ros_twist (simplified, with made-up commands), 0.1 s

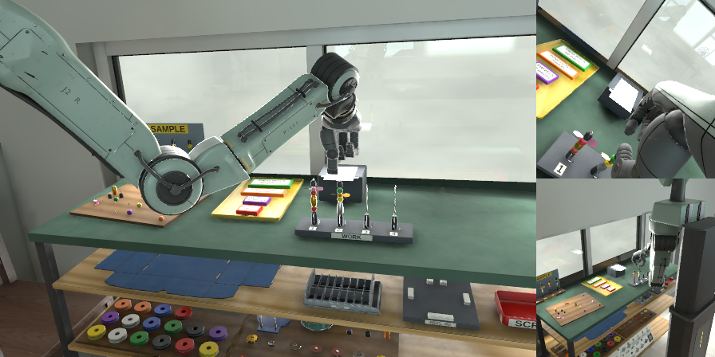R 577 -381 149, 6 1 -100, 100 8 6, 6, tips 22 38 129, 24 74 130, 8 52 89, -14 48 79. Base. Camera -364 -591 466, 88 35 -32, 35 -94 -6

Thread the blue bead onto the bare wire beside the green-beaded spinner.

twist: {linear: {x: 0.066, y: 0.211, z: 0.012}, angular: {x: 0.00, y: 0.00, z: 0.00}}
gripper: {position: 0.006}
thumb: {thumb_x: 0.000, thumb_y: 0.000, thumb_z: 0.000}
index: {index_x: 0.000, index_y: 0.000, index_z: 0.000}
middle: {middle_x: 0.000, middle_y: 0.000, middle_z: 0.000}
ring: {ring_x: 0.000, ring_y: 0.000, ring_z: 0.000}
cmd_vel: {linear: {x: 0.000, y: 0.000}, angular: {z: 0.00}}
